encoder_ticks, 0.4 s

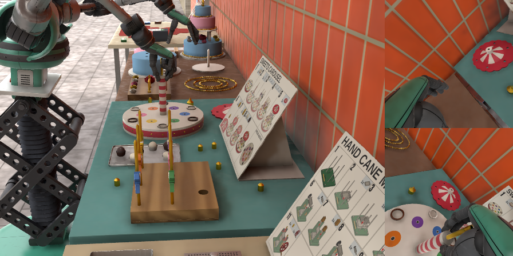R joints -28 141 29 126 73 -31 69, 474 -135 150, 1 0 -100, 95 32 1, 15, tips 13 31 124, 24 62 126, 7 59 125, -10 43 56, -22 42 51. L joints 94 57 -77 101 -109 71 -147, 575 218 209, -1 1 -100, -98 20 1, 96, tips 15 12 123, 21 -106 124, 4 -106 125, -13 -107 122, -28 -104 102. Torso joints 256. Base. Camera 415 -1719 573, 10 93 -37, 99 -11 -1
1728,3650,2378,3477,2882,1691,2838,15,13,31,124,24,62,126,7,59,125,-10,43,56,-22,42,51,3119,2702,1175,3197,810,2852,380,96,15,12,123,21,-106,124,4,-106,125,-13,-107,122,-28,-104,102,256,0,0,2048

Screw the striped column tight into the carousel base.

1710,3636,2401,3478,2874,1657,2860,0,23,66,108,20,41,117,6,46,119,-10,43,56,-21,41,51,3117,2704,1174,3198,809,2849,381,96,15,12,123,21,-106,124,4,-106,125,-13,-107,122,-28,-104,102,257,0,0,2048
